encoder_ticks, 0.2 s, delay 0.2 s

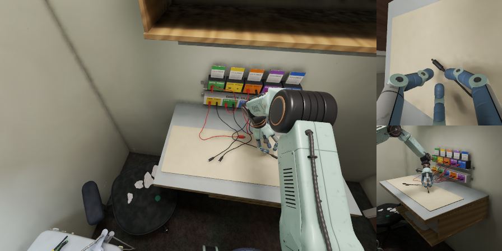R joints -1 56 76 -36 69 -39, 520 -131 877, -30 -56 -77, 37 68 -64, 22, tips 0 -19 147, 16 10 146, -17 10 147. Torso joints 306. Base. Head 8 50. Camera 46 221 1555, 64 9 -77, 14 -99 0
2039,2686,2908,1634,2836,1603,22,0,-19,147,16,10,146,-17,10,147,306,0,0,2048,2140,2616

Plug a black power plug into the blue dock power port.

2037,2696,2902,1620,2848,1612,23,0,-20,147,17,10,147,-17,10,147,306,0,0,2048,2140,2616
